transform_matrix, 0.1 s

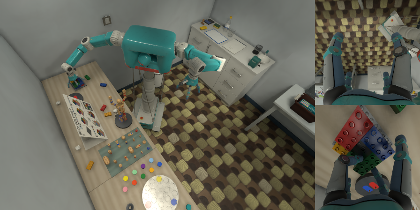R 241 -699 64, -1 1 -100, 62 78 0, 29, tips 0 -22 122, 80 0 120, 0 21 122, -76 0 121. L 431 352 517, 0 0 -100, -1 -100 0, 126, tips 0 73 123, 73 0 123, 0 -73 123, -73 0 123. Base. Camera 1119 218 1321, -54 -4 -84, -19 98 7
right matrix: -0.783 0.621 -0.008 0.241 0.621 0.784 0.009 -0.699 0.012 0.002 -1.000 0.064; gripper: 0.029; thumb: 0.000 -0.022 0.122; index: 0.080 0.000 0.120; middle: 0.000 0.021 0.122; ring: -0.076 0.000 0.121
left matrix: 1.000 -0.015 -0.002 0.431 -0.015 -1.000 -0.003 0.352 -0.002 0.003 -1.000 0.517; gripper: 0.126; thumb: 0.000 0.073 0.123; index: 0.073 0.000 0.123; middle: 0.000 -0.073 0.123; ring: -0.073 0.000 0.123
base: 0.000 0.000 0.000

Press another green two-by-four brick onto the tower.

right matrix: -0.784 0.621 -0.002 0.242 0.621 0.784 0.003 -0.699 0.004 0.001 -1.000 0.077; gripper: 0.034; thumb: 0.000 -0.026 0.122; index: 0.077 0.000 0.122; middle: 0.000 0.024 0.122
left matrix: 1.000 -0.015 -0.003 0.431 -0.015 -1.000 -0.003 0.352 -0.003 0.003 -1.000 0.517
